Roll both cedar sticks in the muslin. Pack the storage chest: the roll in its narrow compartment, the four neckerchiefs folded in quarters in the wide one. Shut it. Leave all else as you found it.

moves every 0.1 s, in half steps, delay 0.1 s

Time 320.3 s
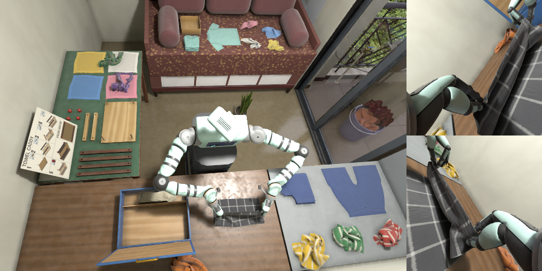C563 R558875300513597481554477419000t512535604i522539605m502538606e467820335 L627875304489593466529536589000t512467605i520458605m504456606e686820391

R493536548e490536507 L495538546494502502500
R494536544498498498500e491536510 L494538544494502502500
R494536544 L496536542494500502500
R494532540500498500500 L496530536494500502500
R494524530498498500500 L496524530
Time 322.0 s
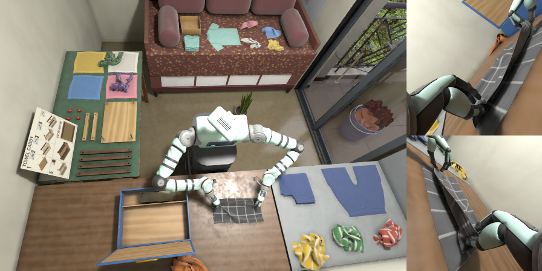C563 R556889316515597479556474421000t512535604i522539605m502539606e464835339 L626889319485590459530544585021t512477605i519445606m503442606e689833405

Lt500506499
Li499497500m500498500
hold
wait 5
L498494504
L498486506e502484494
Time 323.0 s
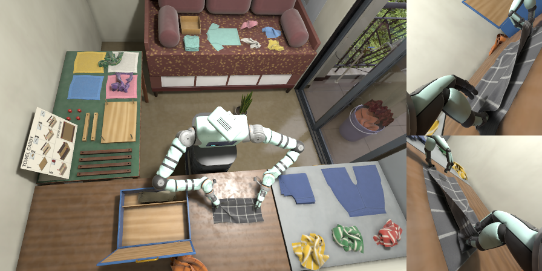C563 R556889316515597479556474421000t512535604i522539605m502539606e464835339 L626889319485590459530544585040t512487604i518434605m503434605e689833405

L498476506e502476492
L492466504504496498500e501474486
L486462499510490499500
L478464493516484497500
L475466489520482495500
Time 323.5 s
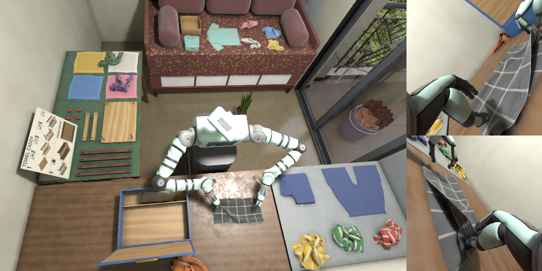C563 R556889316515597479556474421000t512535604i522539605m502539606e464835339 L624882319488592463525539588040t512487604i518434605m503434605e689827402

L475466489520480495500
L475468489520480495500
L477474489518484497500
L482478493514488497500
L488484497510492497500
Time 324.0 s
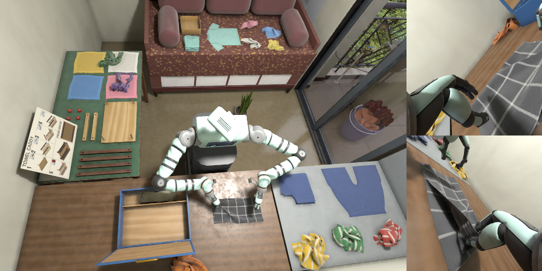C563 R556889316515597479556474421000t512535604i522539605m502539606e464835339 L618875316497598479511521597040t512487604i518434605m503434605e685826388

L490488497506494498500
hold
hold
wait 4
L500498500
hold
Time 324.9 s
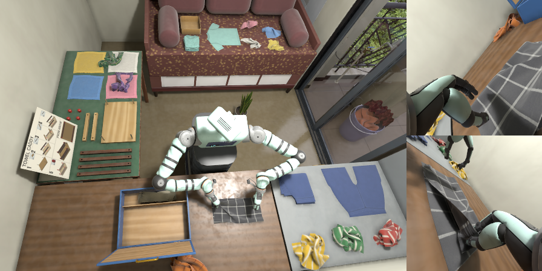C563 R556889316515597479556474421000t512535604i522539605m502539606e464835339 L616874316499598483507517598040t512487604i518434605m503434605e683826384

hold
hold
R498490494
R499480486500502500500
R501472478502506500500
